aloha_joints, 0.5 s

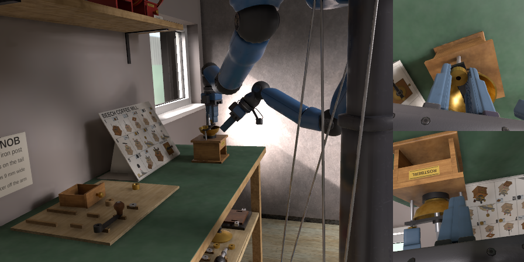R joints -28 20 96 19 -75 -24, 580 133 955, 42 58 -70, -81 58 0, 0. L joints -7 56 47 0 -103 122, 718 136 975, 1 0 -100, -91 -41 -1, 24. Torso joints 665. Base. Camera -799 655 1219, 94 -27 -18, -29 -96 -6
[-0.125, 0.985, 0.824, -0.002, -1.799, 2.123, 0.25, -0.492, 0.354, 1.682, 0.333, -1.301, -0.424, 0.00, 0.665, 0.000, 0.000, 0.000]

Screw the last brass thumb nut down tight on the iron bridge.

[-0.123, 0.988, 0.807, 0.002, -1.785, 1.930, 0.00, -0.500, 0.363, 1.646, 0.331, -1.275, -0.426, 0.01, 0.665, 0.000, 0.000, 0.000]
